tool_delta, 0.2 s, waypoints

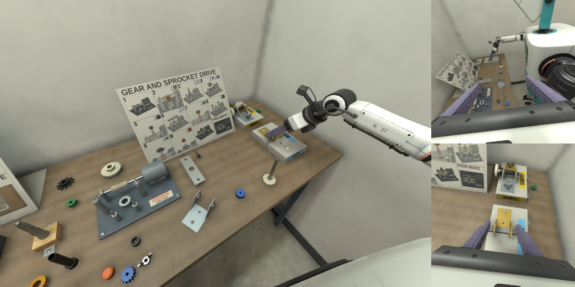R 256 425 523, -31 81 50, 85 0 53, 72. L -313 115 -20, 76 45 46, 51 2 -86, 128. Base. Head -17 43. Camera 1359, 0 69 73, 100 0 0

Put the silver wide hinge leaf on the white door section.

R513484477497499503500 L500500500 B500500500
